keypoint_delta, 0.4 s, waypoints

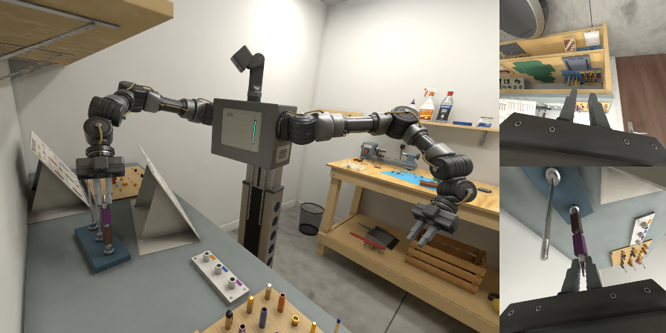R -367 293 557, 33 79 -52, 85 0 53, 12. L 557 366 612, -61 74 -28, 35 -7 -93, 22. Base. Camera 1341, 3 28 96, 100 -9 0

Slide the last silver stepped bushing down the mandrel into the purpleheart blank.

R500504501491499494509499505 L500500500
